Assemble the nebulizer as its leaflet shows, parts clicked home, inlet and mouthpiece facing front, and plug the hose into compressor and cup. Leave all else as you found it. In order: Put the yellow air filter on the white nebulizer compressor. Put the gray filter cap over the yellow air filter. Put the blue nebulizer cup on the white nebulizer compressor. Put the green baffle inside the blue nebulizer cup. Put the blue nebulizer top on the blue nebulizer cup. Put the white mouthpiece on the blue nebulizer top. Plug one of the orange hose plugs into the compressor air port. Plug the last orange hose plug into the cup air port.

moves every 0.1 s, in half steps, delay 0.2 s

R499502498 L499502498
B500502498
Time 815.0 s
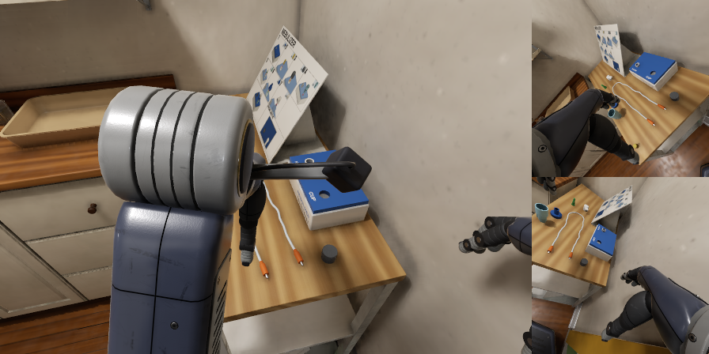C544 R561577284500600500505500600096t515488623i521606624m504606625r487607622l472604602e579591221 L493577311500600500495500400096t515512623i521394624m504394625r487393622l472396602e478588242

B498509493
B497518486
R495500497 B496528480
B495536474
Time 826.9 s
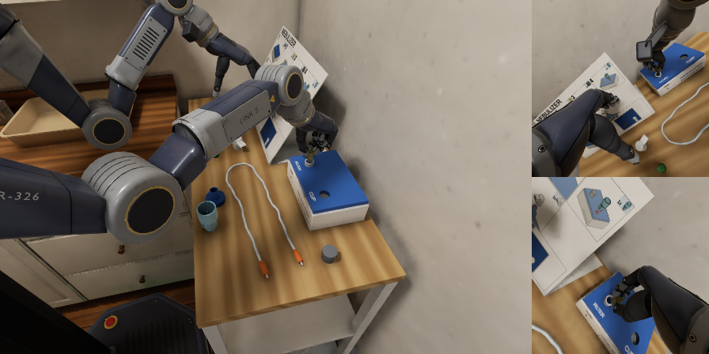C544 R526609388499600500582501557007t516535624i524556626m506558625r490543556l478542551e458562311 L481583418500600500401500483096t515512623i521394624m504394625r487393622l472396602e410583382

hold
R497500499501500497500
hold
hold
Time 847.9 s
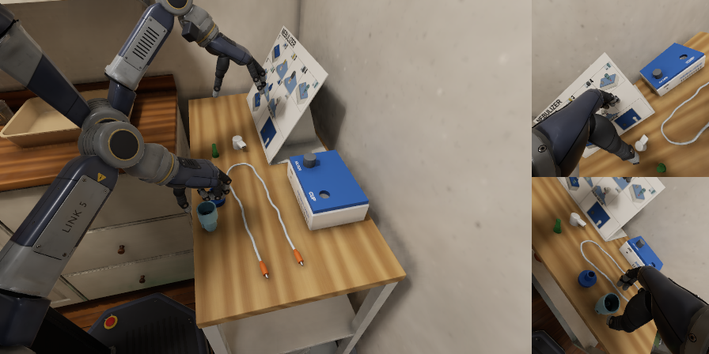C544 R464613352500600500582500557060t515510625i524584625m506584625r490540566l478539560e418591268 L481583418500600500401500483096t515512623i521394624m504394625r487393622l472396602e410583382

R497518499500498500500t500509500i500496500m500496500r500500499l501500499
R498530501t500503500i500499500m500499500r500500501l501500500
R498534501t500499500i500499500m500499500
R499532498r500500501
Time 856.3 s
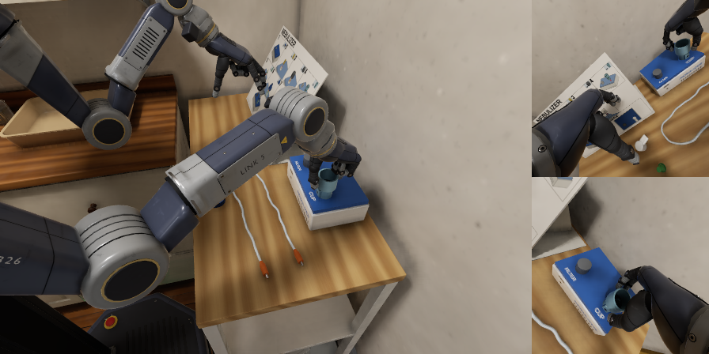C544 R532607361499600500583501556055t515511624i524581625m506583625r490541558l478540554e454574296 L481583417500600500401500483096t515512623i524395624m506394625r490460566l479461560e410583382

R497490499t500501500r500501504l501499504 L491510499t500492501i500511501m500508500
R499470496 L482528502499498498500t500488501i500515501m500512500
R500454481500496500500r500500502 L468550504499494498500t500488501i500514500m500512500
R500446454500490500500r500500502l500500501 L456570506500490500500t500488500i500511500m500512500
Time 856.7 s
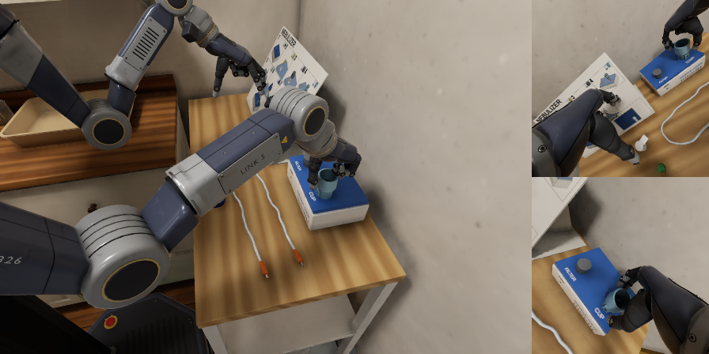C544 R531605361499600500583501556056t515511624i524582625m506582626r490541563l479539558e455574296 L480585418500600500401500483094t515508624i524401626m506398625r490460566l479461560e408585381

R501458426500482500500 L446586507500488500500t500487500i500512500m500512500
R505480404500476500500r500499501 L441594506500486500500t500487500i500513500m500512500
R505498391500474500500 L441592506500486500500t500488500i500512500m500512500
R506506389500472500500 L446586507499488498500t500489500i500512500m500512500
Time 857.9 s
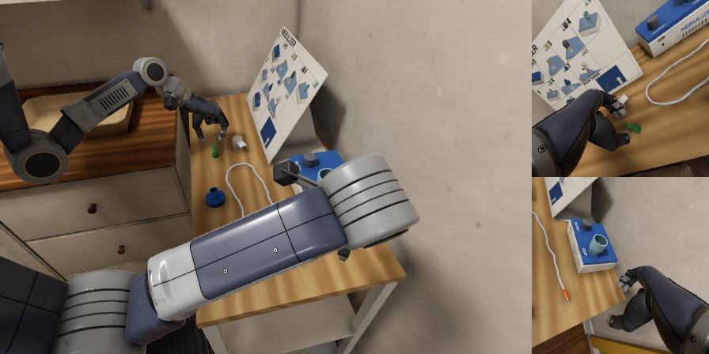C544 R534600317500600500558500581055t515512624i524582625m506582626r490540566l478539560e454580278 L458620421501600500406501467028t515475624i524432625m506432625r490460566l479461560e379591364

Lt499505501i500497501m500497501r500500501l500500501
L498508501500498500500t500502500i500499500m501500500
L498522501t500498500i500501500m500502500r500500499l501500500
L498532501t500500501i501500500m501500500r500500501l501500500
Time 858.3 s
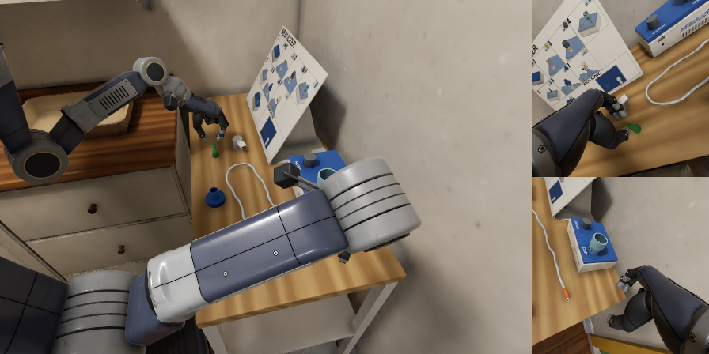C544 R534600317500600500559501581055t515512624i524582625m506582626r490540566l478539560e454580278 L458620421501600500406501467022t515471623i523435625m506434624r490460565l478461559e379591364

L498532501502500499500t500495500i500502500m500501500r500500499l501500499
L498524501t499503501i500499501m500499501r500500501l500500501
hold
Li500499500
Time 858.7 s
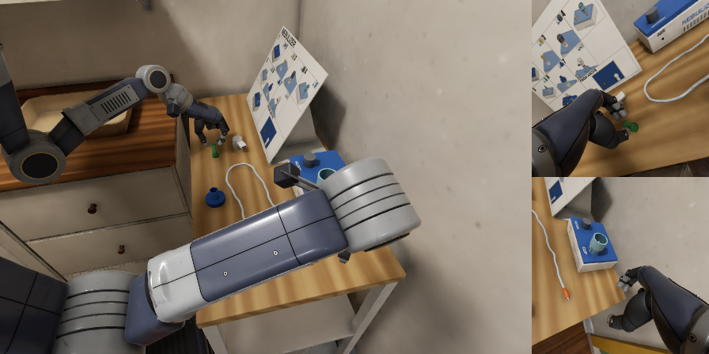C544 R534600317500600499559501581055t515512624i524582625m506582626r490540566l478539560e454580278 L458626421501600500406500466020t515470624i524435625m507434625r490460565l479461559e378591363

Lt500496500i500505500m500504500
L497502499t500494500i500506500m500505500
Lm500505500
Lt500495500i500506500m500505500
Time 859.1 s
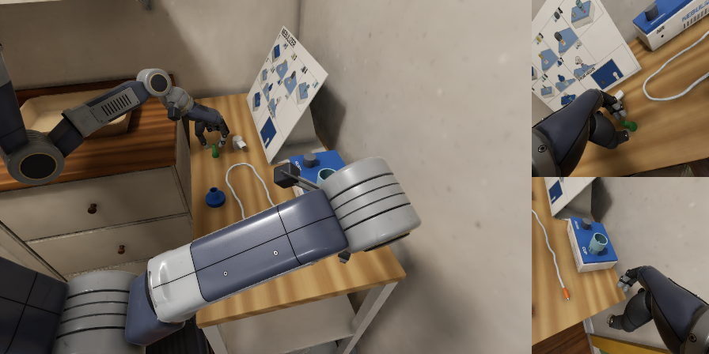C544 R534600317500600499559501581055t515512624i524582625m506582626r490540566l478539560e454580278 L458627421501600500406501466020t515471624i523436626m506436625r490460566l479461560e377591363

Lt500496500i500506500m500505500
Lt500496500i500506500m500505500
Lt500499500i500505500m500505500
Lt500500499i500501499m500505500
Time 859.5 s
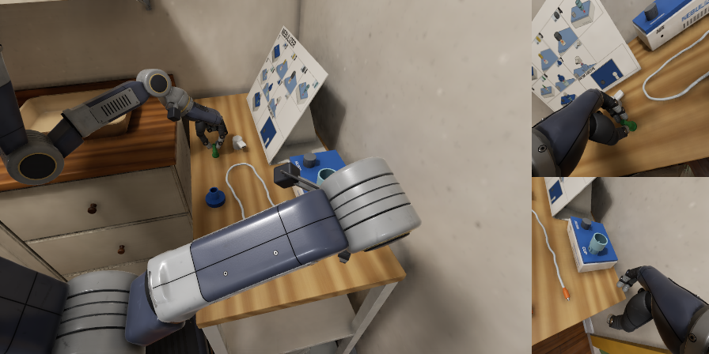C544 R534600317500600499559501581055t515512624i524582625m506582626r490540566l478539560e454580278 L458627421501600500406501466008t515465625i524443626m506442625r490460566l479461560e377590363

Lm500505500
Lt501493498i499505498m500501499l500500499
Lt501488497i499507498m500501498r500500498l500500498
Lr500500497l501500497
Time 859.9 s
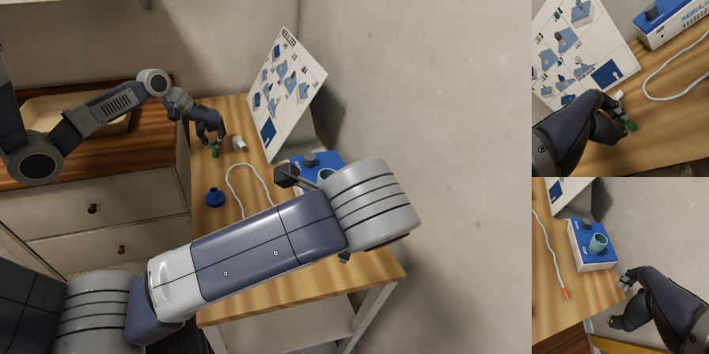C544 R534600317500600499559501581055t515512624i524582625m506582626r490540566l478539560e454580278 L458627421501600500406501466006t515466624i524444626m506447626r490460566l479461560e377591363

Lm500503498
Lt502492498i498507498r500500497l501499497
Lr500500497
Lt503492498l500500498
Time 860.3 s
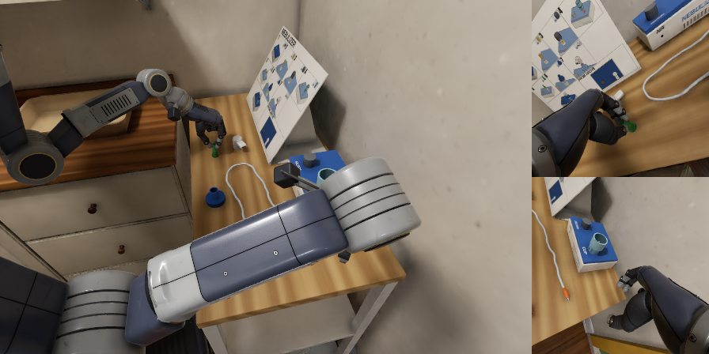C544 R534600317500600499559501581055t515512624i524582625m506582626r490540566l478539560e454580278 L458627421501600500406501466003t514463624i525445626m507446625r490460563l479461557e377591363

Lr500500497l500500498
L500498500
L501480497
L506456494r500499498l500499498
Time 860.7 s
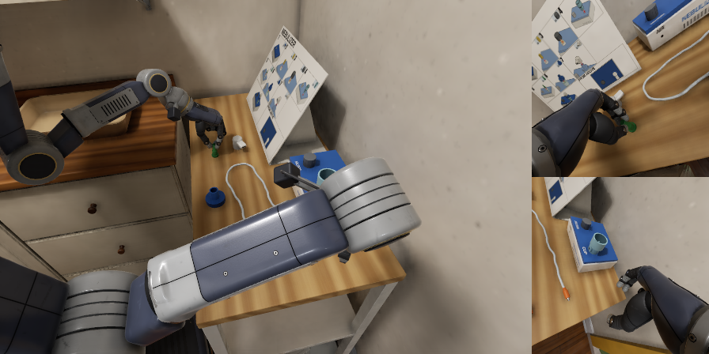C544 R534600317500600499559501581055t515512624i524582625m506582626r490540566l478539560e454580278 L458627421501600500406501466003t514464624i524445626m507446625r490460560l479460554e378591363

L524438478500502500500
L545426463500506500500
L557414454500508500500t503491498r500499499l500499499
L561410449501508502500
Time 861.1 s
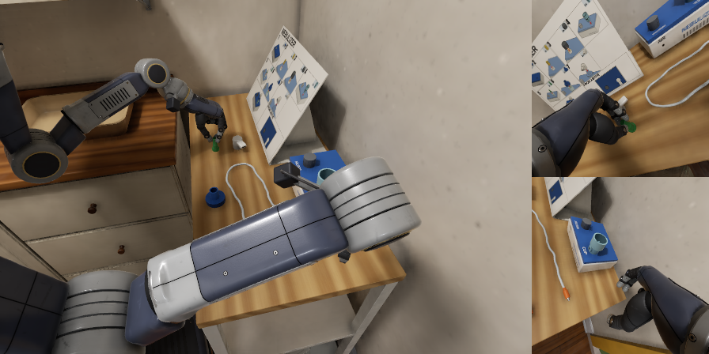C544 R534600317500600499559501581055t515512624i524582625m506582626r490540566l478539560e454580278 L462616418501600500405501467003t514464624i524445626m507446625r490459558l478459552e382591366

L564412446501508502500
L570418442498508501500r499499499
L577436433498510501500
L586460426500512500500
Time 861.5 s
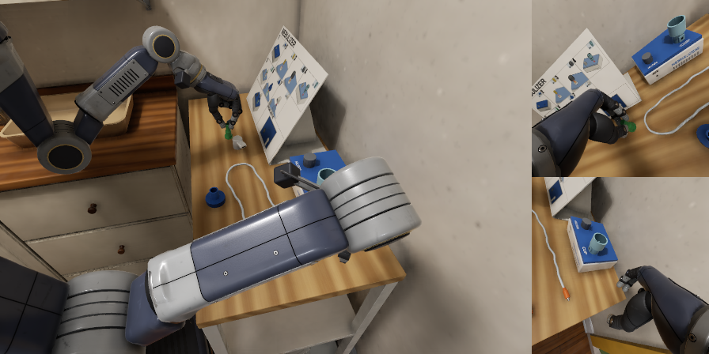C544 R534600317500600499559501581055t515512624i524582625m506582626r490540566l478539560e454580278 L476597407500600501404500473003t514463625i524445626m507446625r490458557l478458552e397589373

L593482422499512498500t504491497
L594494421499510498500
L596500421500510500500t504490497i498508497
L596502421500510500500t503489497i498509497
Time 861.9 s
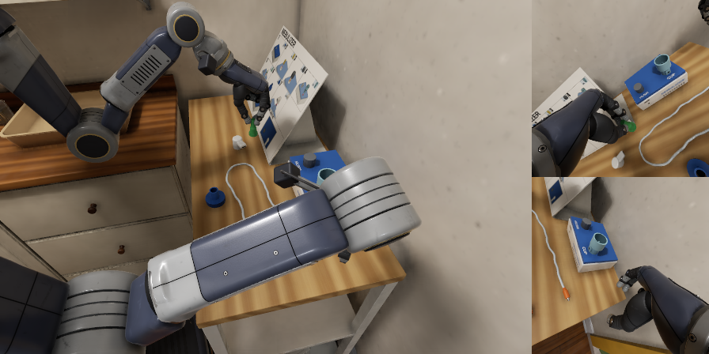C544 R535600317500600499559501581055t515512624i524582625m506582626r490540566l478539560e454580278 L496589391500600500402500481003t515463625i524445626m507446625r489458556l478458551e412584375

L596502421499510498500t503488496m499504498r500499499
L593502422499508496500
L584502429499506498500i497510496
L574502436501506497500m500502500
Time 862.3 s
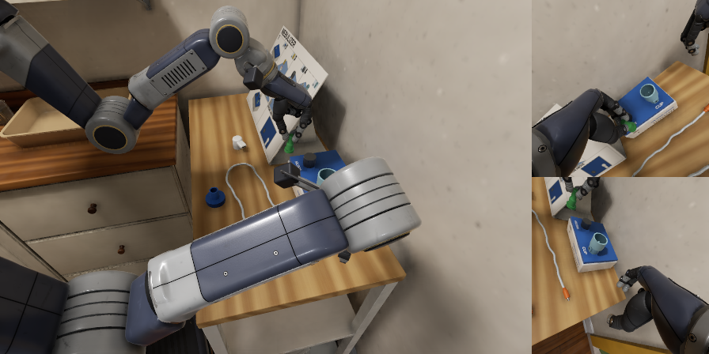C544 R535600317500600499559501581055t515512624i524582625m506582626r490540566l478539560e454580278 L517589374499600500401499488002t515463624i525445626m506447624r490457556l478458551e426576372

L553508456
L530516476499502498500
L511514490
Lt503491497m500500499
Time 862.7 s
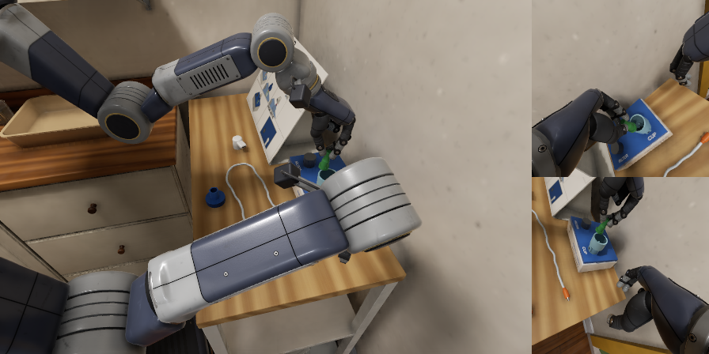C544 R535600317500600499559501581055t515512624i524582625m506582626r490540566l478539560e454580278 L532590362499600501400499492001t515462624i525445626m506448624r490457556l478458551e435569369

Lt503493498i497509497m500499500
L497500503499500498500
hold
L498502501
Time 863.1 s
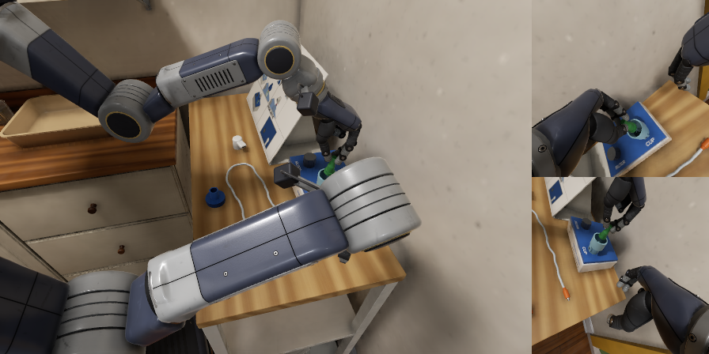C544 R534600317500600500559501581055t515512624i524582625m506582626r490540566l478539560e454580278 L533591361500600500400500492001t515463624i525445626m506448624r490457556l478458551e435569369

L497502499499500498500
L494506500496500493500
L490508501492500488500
L490510503492500488500
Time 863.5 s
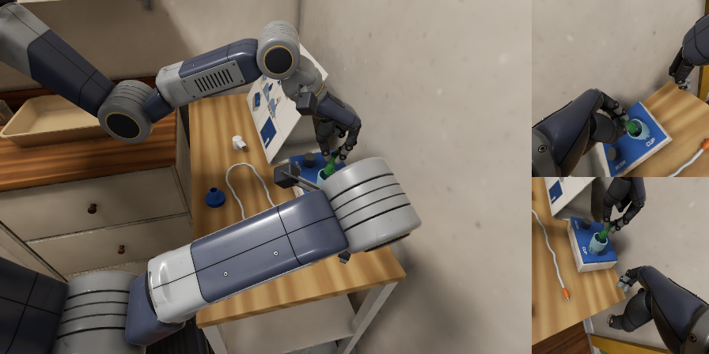C544 R535600317500600500559501581055t515512624i524582625m506582626r490540566l478539560e454580278 L533591361501600500400501492002t515463624i524445627m506448624r490457556l478458551e433570369

L492510502494500489500
L494512500496500493500
L496512499
L498512501i497510496m500498501
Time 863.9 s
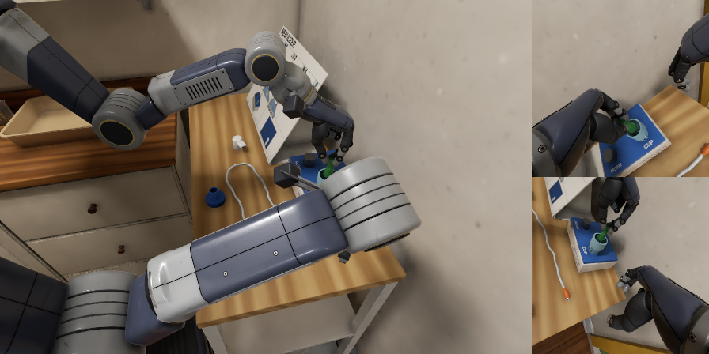C544 R534600317500600499559501581055t515512624i524582625m506582626r490540566l478539560e454580278 L531593362509599495401509492002t515463624i524445627m506448624r490457556l478458551e428574369

L498512501
L497512499
L497512499
L497514499
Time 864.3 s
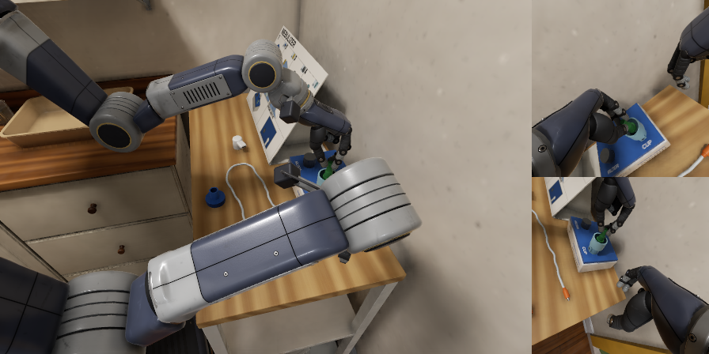C544 R535600317500600499559501581055t515512624i524582625m506582626r490540566l478539560e454580278 L531596362510599494401509492002t514463624i524445626m506447624r490457556l478458551e427575369

L498512501
L498512501
L498512501
L497512499t504491498m501501500
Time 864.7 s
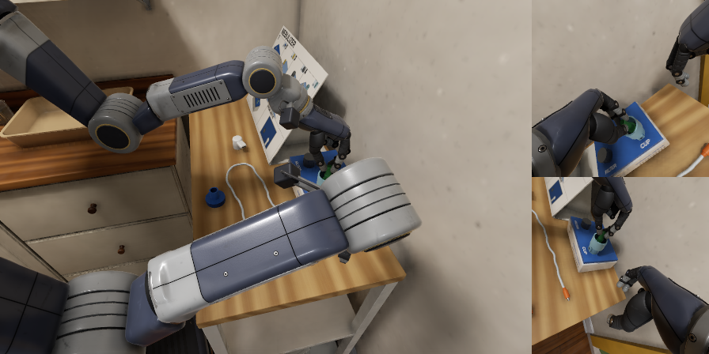C544 R535600317500600500559501581055t515512624i524582625m506582626r490540566l478539560e454580278 L531598362510599494401509492003t514463624i524445626m506446625r490457556l478458551e427576369

L497510499
L497510499t504491497
L498508501
Li498509497
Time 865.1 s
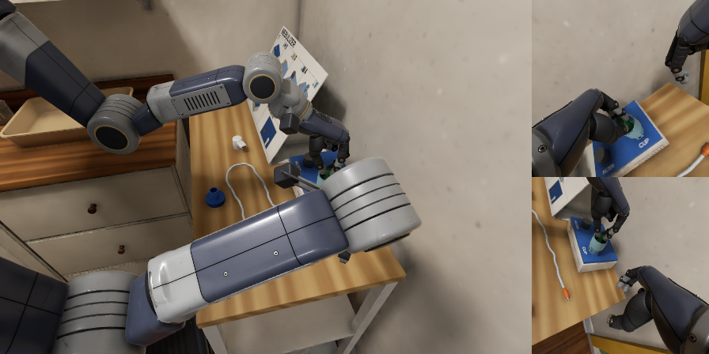C544 R534600317500600499559501581055t515512624i524582625m506582626r490540566l478539560e454580278 L531601361510599494401509492003t515463625i524445626m507446625r490457556l478458551e426576369

hold
hold
Lt502493498i498508497
Lt500498499i499502499
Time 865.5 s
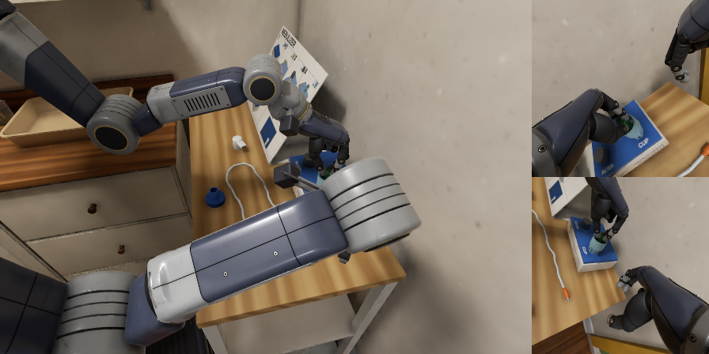C544 R534600317500600500559501581055t515512624i524582625m506582626r490540566l478539560e454580278 L531601361510599494401509492003t515463624i524444627m507446625r490457556l478458551e426576369

Lt500501500i500499500m500499500
Lt500502500i500498500m500497500
Lt500504500i500497500m500496500
Lt500505500i500495499m500494500r500500501
Lt500510500i500487499m500489500r500501502l500501501
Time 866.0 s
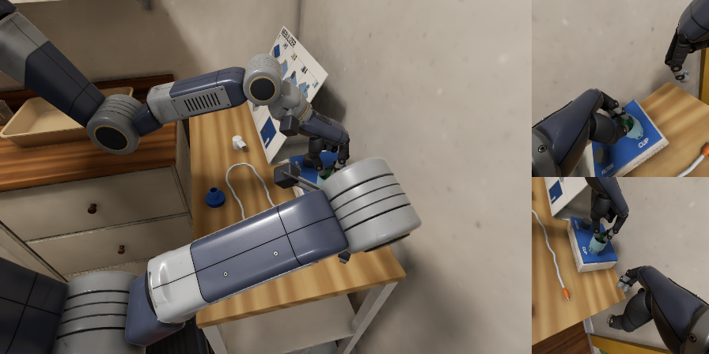C544 R534600317500600500559501581055t515512624i524582625m506582626r490540566l478539560e454580278 L531601362510599494401509492006t515465624i524442627m507445625r490457556l478458551e426576369

Lt500511500i499492499m500491500r500502506l501503504
Lt500512501i499496500r500501504l501502506
Lt500512501r500501506
L494498500t500518501i500496500m500495500r500501505l500500503
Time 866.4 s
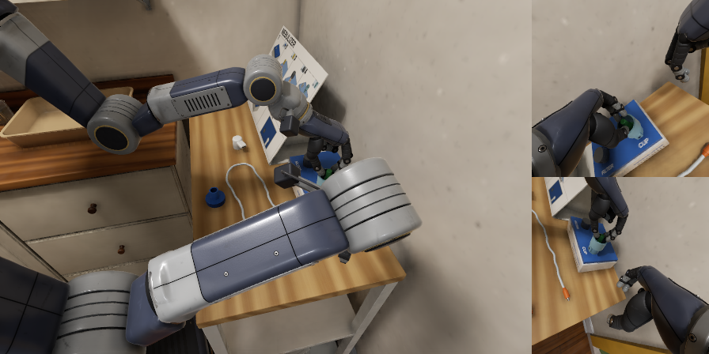C544 R535600317500600500559501581055t515512624i524582625m506582626r490540566l478539560e454580278 L532601362510599494401510492020t515469623i524432625m507435625r490459560l478460554e426576369

L490482501t500522501i500493500m500492501l500500502
L478470509t500519501r500500502
L452474526502500499500t500500501m500496500r500500501l501500501
L422492538503500501500t500492501l501500501
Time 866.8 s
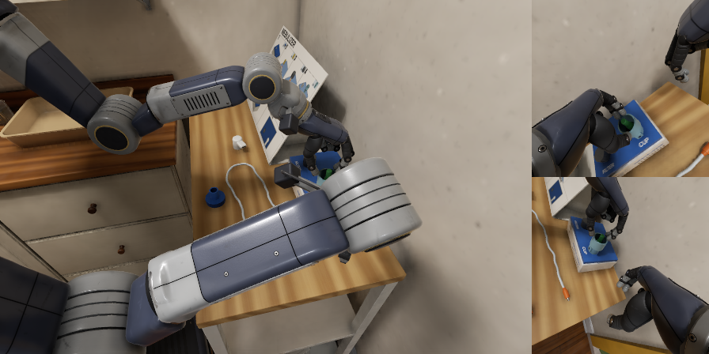C544 R534600317500600500559501581055t515512624i524582625m506582626r490540566l478539560e454580278 L530598362510599494401509492043t515486624i523428626m507428625r490460565l478461558e425576370

L401500538501500504500t500490500
L390502531502500506500
L386506524504500505500
L387514520504500505500
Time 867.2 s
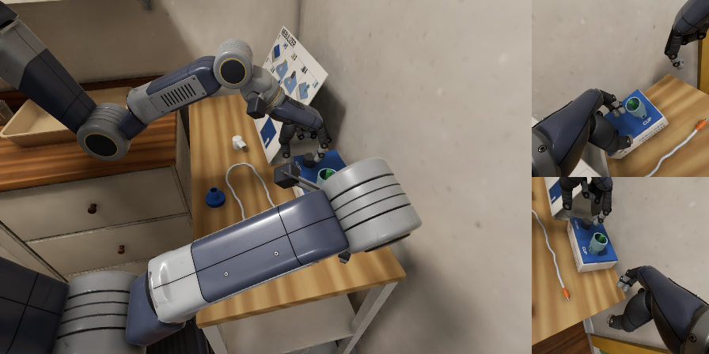C544 R534600317500600500559501581055t515512624i524582625m506582626r490540566l478539560e454580278 L513596369509599495401508492040t515482625i523426626m507426625r490460566l479461559e411584371

L392532516504500507500
L399550512504500507500
L406566507504502507500
L411574503502500506500
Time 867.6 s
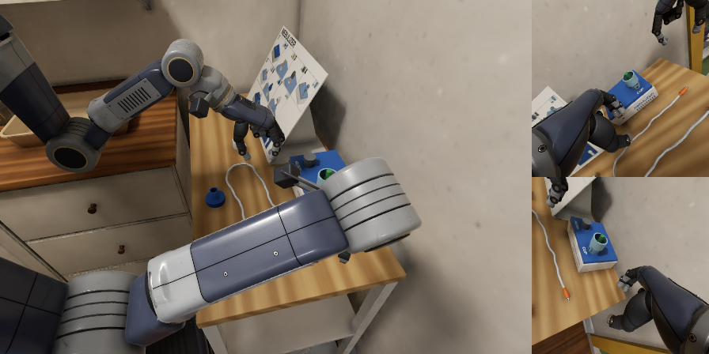C544 R534600317500600500559501581055t515512624i524582625m506582626r490540566l478539560e454580278 L489601373505600498400505492039t515480624i523426626m507426625r490460566l479461559e390590369

L418572501501500504500
L429564502501500504500
L446548503501500504500
L465532501
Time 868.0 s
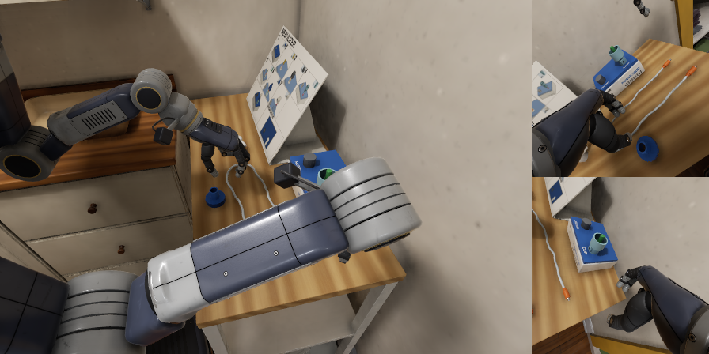C544 R534600317500600500559501581055t515512624i524582625m506582626r490540566l478539560e454580278 L471616374502600500400502492039t515480624i523426626m507426625r490460566l479461559e369590364

L483518499
hold
L498502501
hold
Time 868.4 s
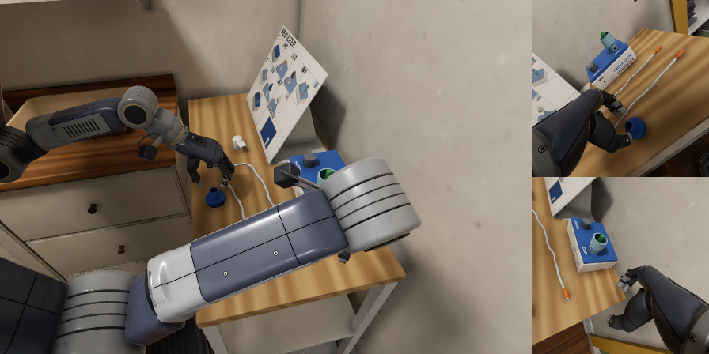C544 R534600317500600499559501581055t515512624i524582625m506582626r490540566l478539560e454580278 L464622374501600500400501492039t515480624i523426626m507426625r490460566l479461559e363588363

L498504501t500501500i500501500
L497520499t500494499i500505499m500503499r500500499
L497534499t500498500i500502500m500502500r501500500
L499538498t500492499i500505499m499504499r500500499l500500499
L500534500t500501500i500499500m500500501r500500501l500501500
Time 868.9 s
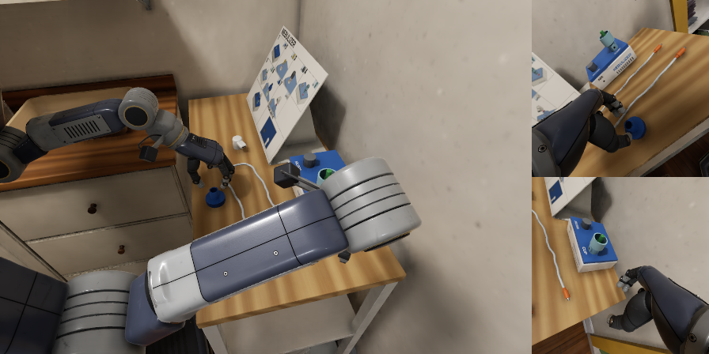C544 R534600317500600499559501581055t515512624i524582625m506582626r490540566l478539560e454580278 L464624374500600500400500492035t515478624i523429625m507427625r490460566l479461559e362588363

L498522501
Ll500500501
hold
Lt500496501i500504501m500506500
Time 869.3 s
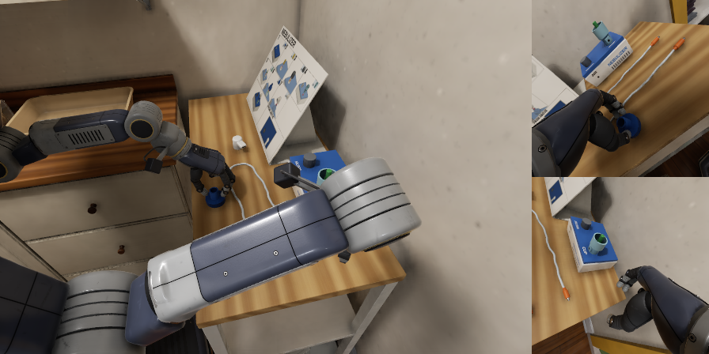C544 R534600317500600499559501581055t515512624i524582625m506582626r490540566l478539560e454580278 L464630374500600500400500492034t515477624i523429625m507428625r490460566l479461559e362588363

Li500504500
Li500505500m500506500
Lt500495500i500507500m500506500
Lt500494500i500505500m500506500
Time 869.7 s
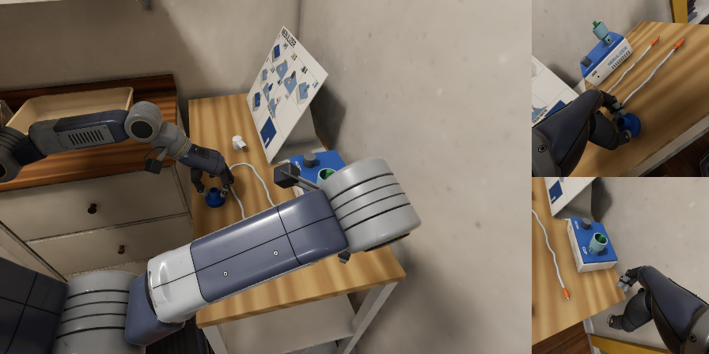C544 R534600317500600499559501581055t515512624i524582625m506582626r490540566l478539560e454580278 L464630374500600500400500492026t515474625i523433625m507434626r490460567l479461560e362588363

Li500506500m500506500
Lt500498500i500507500m500506500
Lt500497499i500502499m500502499r500500499
Lt501483494i499507497m499507496r500500498l500500498
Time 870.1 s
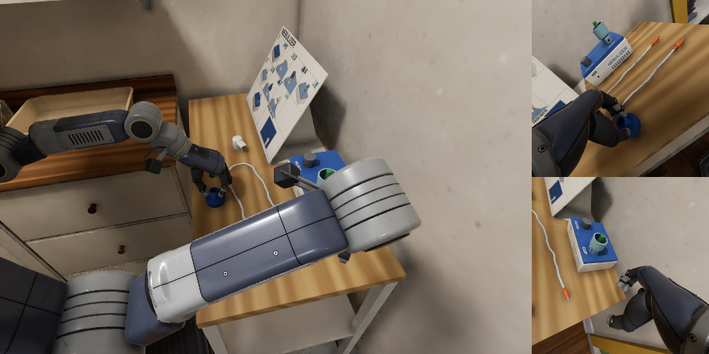C544 R534600317500600499559501581055t515512624i524582625m506582626r490540566l478539560e454580278 L464630374501600500400501492017t515471625i524438626m507439626r490460567l479461560e362588363

Lt503469488i498512495m499511494r500500497l501500497
Lt504464484i497517494m499515492r500500497
Li497517493m499516492r500500497l501499497
Li497518493r500500497
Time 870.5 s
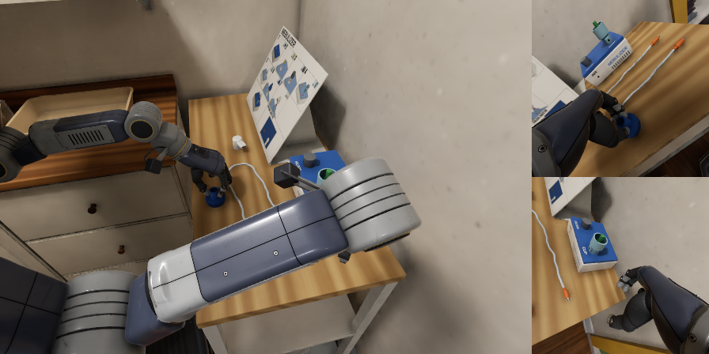C544 R534600317500600499559501581055t515512624i524582625m506582626r490540566l478539560e454580278 L464630374500600500400500492014t516468624i524438626m506440625r490460564l479461557e362588363

Lr500500497l500500498
Lr500500497l500500498
hold
Lr500499497l500499498
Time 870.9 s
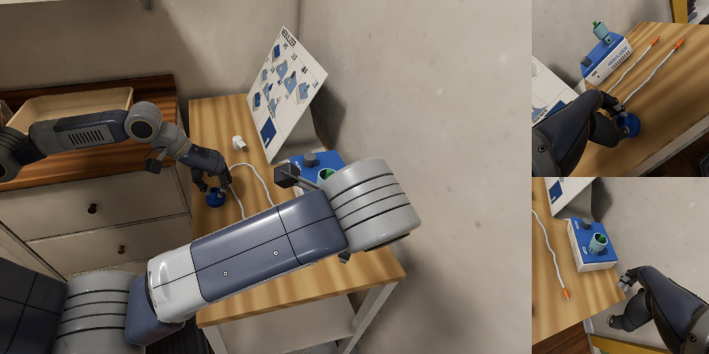C544 R534600317500600499559501581055t515512624i524582625m506582626r490540566l478539560e454580278 L464630374501600500400501492013t515467624i525439626m506440625r490460560l479460555e362588363

hold
L497502499
Li495519492r500499498l500499498
hold
hold
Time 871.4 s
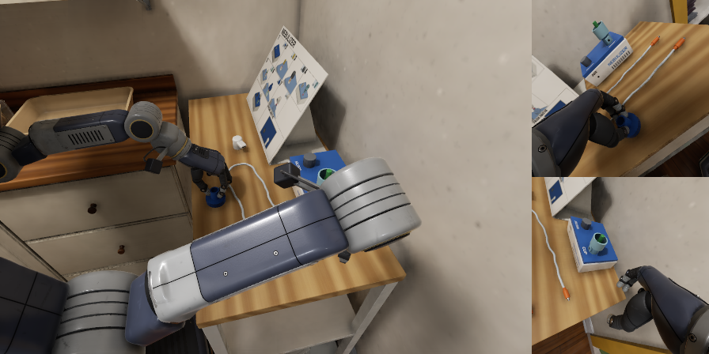C544 R534600317500600499559501581055t515512624i524582625m506582626r490540566l478539560e454580278 L464630374501600500400501492013t515467624i525439626m506440625r490459558l479459553e362588363

L500480500t505465483i497520491m500517491r499499499
L506458500t505463482i497521491m500518491
L525436498i496522491
L546424498i495521491m498518490r500499500
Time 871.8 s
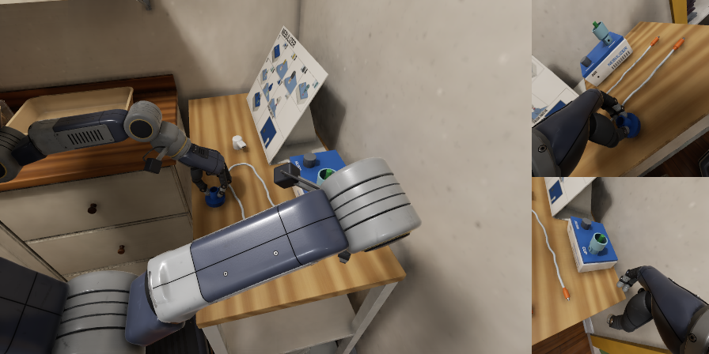C544 R534600317500600499559501581055t515512624i524582625m506582626r490540566l478539560e454580278 L465627374501600500400501492013t515467624i525439625m506440625r490458556l478458551e363588363

L560412498
L566404498
L566400498
L568402495
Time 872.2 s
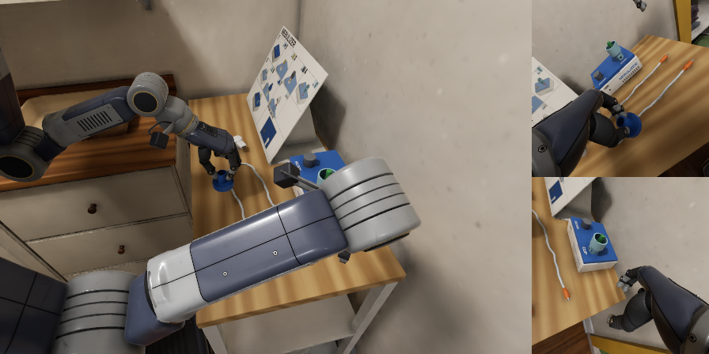C544 R535600317500600499559501581055t515512624i524582625m506582626r490540566l478539560e454580278 L475609374501600500400501492014t516468624i524439625m509440626r490457556l478458551e382591367

L575412493
L587424491
L601450487
L609474480
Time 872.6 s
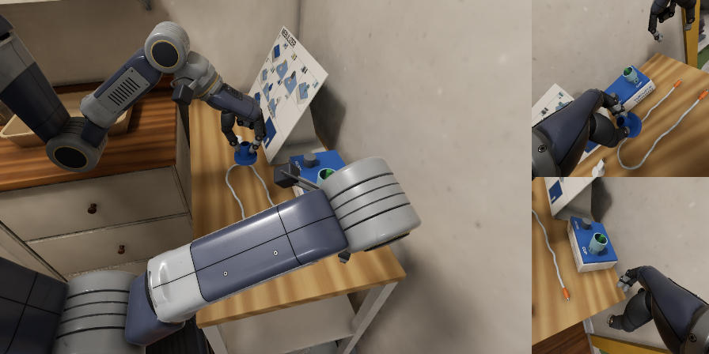C544 R534600317500600499559501581055t515512624i524582625m506582626r490540566l478539560e454580278 L492589373500600500400500492014t516468624i524439625m509440626r490457556l478458551e409585372

L614494474t506462481m496520489
L612506468
L598518464
L578528462501500497500i496524489m504509495
